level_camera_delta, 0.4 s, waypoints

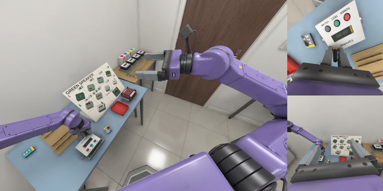R 2 184 313, -93 21 30, 27 -14 95, 94. L -359 622 232, 0 100 0, -92 0 -40, 22. Base. Head -19 48. Camera 696, 0 74 67, 100 0 0

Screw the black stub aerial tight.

R500500500 L504422486500500500500 B500500500
